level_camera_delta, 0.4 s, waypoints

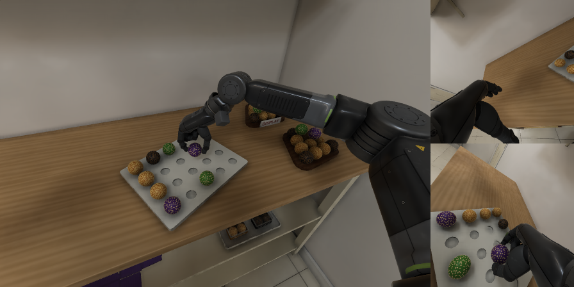R -53 363 415, 0 100 1, -99 0 14, 26, tips 15 18 124, 15 71 125, 7 45 63, -10 42 57, -22 41 51. L -339 209 96, 0 100 0, 68 0 -73, 96, tips 15 12 123, 21 -106 124, 4 -106 125, -13 -107 122, -28 -104 102. Base. Head -15 33. Camera 451, 2 63 77, 100 -3 0

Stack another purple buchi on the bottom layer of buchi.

R598491527500510500485t500508499i501491498m500500499r500501499l500501500 L500500500 B500500500 E500500
